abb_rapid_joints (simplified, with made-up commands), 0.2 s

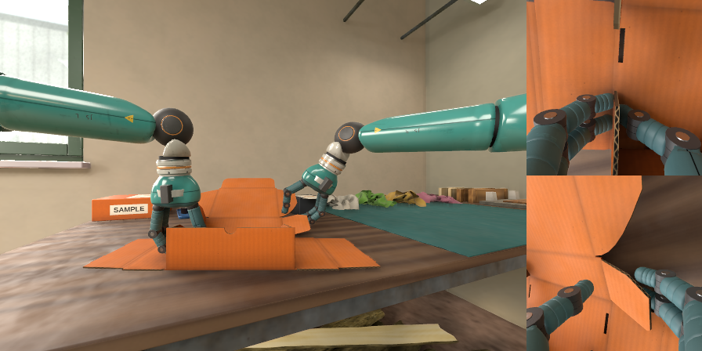R joints 98 57 -61 84 -88 59 -50, 660 -87 60, 30 50 -81, 17 -87 -47, 41, tips 0 -29 146, 12 28 147, -12 29 147. L joints 103 64 -71 105 -95 84 -26, 532 167 18, 10 -1 -100, 0 -100 1, 0, tips 0 8 143, 12 -6 145, -12 -6 144. Torso joints 367. Base. Head 0 0. Camera 181 0 162, 100 0 0, 0 -100 0
T_ROB_R: MoveAbsJ [98.3,57.5,-60.8,83.6,-88.0,58.7,-50.0], v10, fine, tool0;
T_ROB_R: g_MoveTo 40.9;
T_ROB_R: Set_thumb [0.0,-29.2,145.8];
T_ROB_R: Set_index [11.5,28.1,146.5];
T_ROB_R: Set_middle [-11.5,29.5,146.9];
T_ROB_L: MoveAbsJ [103.3,64.3,-71.2,104.8,-94.7,84.0,-25.9], v10, fine, tool0;
T_ROB_L: g_MoveTo 0.0;
T_ROB_L: Set_thumb [0.0,8.0,143.4];
T_ROB_L: Set_index [11.5,-6.5,145.0];
T_ROB_L: Set_middle [-11.5,-6.2,144.2];
Set_torso [366.9];
Set_base [0.0,0.0,0.0];
Set_head [0.1,-0.1];

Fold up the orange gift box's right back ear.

T_ROB_R: MoveAbsJ [101.4,57.2,-62.2,88.8,-91.6,60.9,-41.8], v200, fine, tool0;
T_ROB_R: g_MoveTo 39.9;
T_ROB_R: Set_thumb [0.0,-29.2,145.9];
T_ROB_R: Set_index [11.5,27.7,146.5];
T_ROB_R: Set_middle [-11.5,27.9,146.8];
T_ROB_L: MoveAbsJ [102.1,63.8,-72.1,104.1,-95.6,83.0,-26.2], v50, fine, tool0;
T_ROB_L: Set_thumb [0.0,-2.6,139.1];
T_ROB_L: Set_index [11.5,3.2,141.5];
T_ROB_L: Set_middle [-11.5,1.9,141.8];
Set_base [0.0,-0.1,0.0];
